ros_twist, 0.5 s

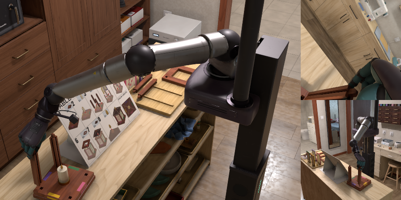R 558 526 1075, 30 6 -95, -12 99 2, 8, tips 15 31 125, 15 62 126, 7 45 63, -10 43 56, -22 42 51. Base. Camera -353 1294 2148, 39 -70 -60, -87 -49 0

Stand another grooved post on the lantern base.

twist: {linear: {x: -0.014, y: -0.007, z: -0.016}, angular: {x: 0.00, y: 0.00, z: 0.02}}
gripper: {position: 0.000}
thumb: {thumb_x: 0.000, thumb_y: 0.000, thumb_z: 0.000}
index: {index_x: 0.000, index_y: 0.000, index_z: 0.000}
middle: {middle_x: 0.000, middle_y: 0.000, middle_z: 0.000}
ring: {ring_x: 0.000, ring_y: 0.000, ring_z: 0.000}
little: {little_x: 0.000, little_y: 0.000, little_z: 0.000}
cmd_vel: {linear: {x: 0.000, y: 0.000}, angular: {z: 0.000}}
